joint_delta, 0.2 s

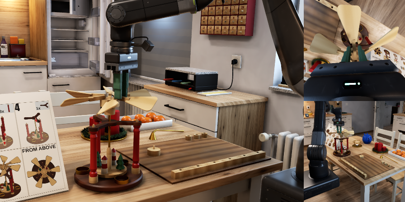R joints -51 38 64 0 77 -159, 473 401 270, 1 0 -100, -50 87 0, 22. Torso joints 425. Base. Camera -440 918 449, 81 -56 -18, -56 -83 3

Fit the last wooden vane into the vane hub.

R500483465500552500517 B500500500
